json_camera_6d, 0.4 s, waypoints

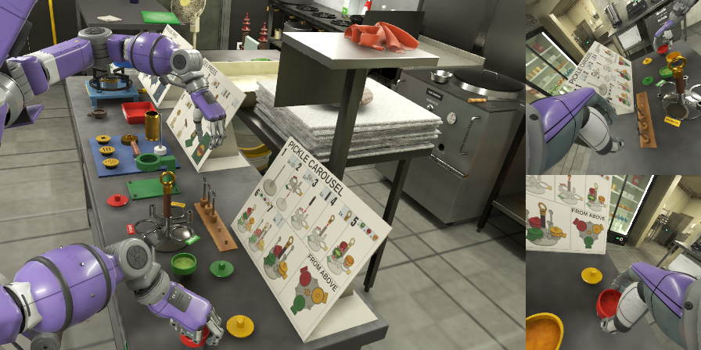R -133 304 873, -2 76 65, 96 20 -21, 52, tips 15 14 124, 24 80 125, 6 81 125, -10 40 61. L -155 -95 1243, -10 87 49, -77 -38 52, 33, tips 15 -23 124, 24 -71 125, 6 -70 125, -10 -40 66. Base. Camera 748, 11 -86 -49
{"right": {"position": [-0.133, 0.304, 0.873], "rotation": [0.283, -0.622, 0.730, 0.959, 0.196, -0.205], "gripper": 0.052, "thumb": [0.015, 0.014, 0.124], "index": [0.024, 0.080, 0.125], "middle": [0.006, 0.081, 0.125], "ring": [-0.010, 0.040, 0.061]}, "left": {"position": [-0.155, -0.095, 1.243], "rotation": [-0.632, 0.323, -0.704, -0.768, -0.380, 0.515], "gripper": 0.033, "thumb": [0.015, -0.023, 0.124], "index": [0.024, -0.071, 0.125], "middle": [0.006, -0.070, 0.125], "ring": [-0.010, -0.040, 0.066]}, "base": [0.000, 0.000, 0.000]}

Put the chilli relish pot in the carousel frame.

{"right": {"position": [-0.132, 0.292, 0.865], "rotation": [0.308, -0.616, 0.725, 0.951, 0.208, -0.227], "gripper": 0.037, "thumb": [0.015, 0.025, 0.123], "index": [0.023, 0.075, 0.125], "middle": [0.006, 0.074, 0.124], "ring": [-0.010, 0.041, 0.058]}, "left": {"position": [-0.155, -0.094, 1.243], "rotation": [-0.632, 0.323, -0.704, -0.768, -0.380, 0.515], "gripper": 0.033, "thumb": [0.015, -0.022, 0.124], "index": [0.024, -0.071, 0.125], "middle": [0.006, -0.070, 0.125], "ring": [-0.010, -0.040, 0.066]}, "base": [0.000, 0.000, 0.000]}
